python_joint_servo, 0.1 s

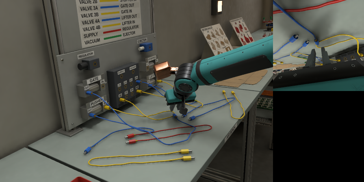R joints -27 -4 117 -39 39 61, 676 215 51, 65 -11 -75, 16 99 0, 20. Camera -236 702 472, 90 -31 -31, -35 -93 -7
arm.servo_j([-0.470, -0.076, 2.035, -0.673, 0.680, 1.061])
arm.gripper.move(0.020)

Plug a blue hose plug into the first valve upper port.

arm.servo_j([-0.468, -0.064, 2.068, -0.706, 0.643, 1.103])
